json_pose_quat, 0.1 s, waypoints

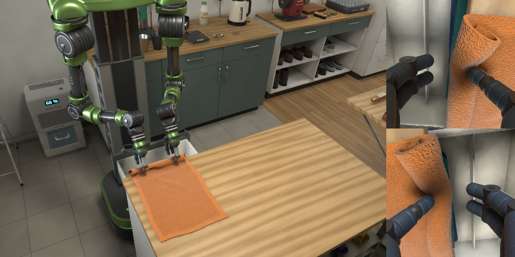R 374 -77 827, -2 0 -100, -100 1 2, 38, tips 0 -29 145, 12 27 147, -12 26 147. L 379 83 827, -1 0 -100, 100 -1 -1, 41, tips 0 30 146, 12 -28 147, -12 -28 147. Base. Camera 1425 -376 1901, -69 37 -62, 46 89 2
{"right": {"position": [0.374, -0.077, 0.827], "rotation": [0.008, 0.704, -0.711, -0.005], "gripper": 0.038, "thumb": [0.000, -0.029, 0.145], "index": [0.012, 0.027, 0.147], "middle": [-0.012, 0.026, 0.147]}, "left": {"position": [0.379, 0.083, 0.827], "rotation": [0.004, -0.710, -0.704, 0.004], "gripper": 0.041, "thumb": [0.000, 0.030, 0.146], "index": [0.012, -0.028, 0.147], "middle": [-0.012, -0.028, 0.147]}, "base": [0.000, 0.000, 0.000]}

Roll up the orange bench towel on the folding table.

{"right": {"position": [0.371, -0.077, 0.818], "rotation": [-0.106, 0.695, -0.703, 0.109], "gripper": 0.042, "thumb": [0.000, -0.031, 0.145], "index": [0.012, 0.029, 0.147], "middle": [-0.012, 0.029, 0.147]}, "left": {"position": [0.375, 0.084, 0.818], "rotation": [-0.103, -0.701, -0.698, -0.101], "gripper": 0.045, "thumb": [0.000, 0.031, 0.146], "index": [0.012, -0.030, 0.147], "middle": [-0.012, -0.030, 0.147]}}
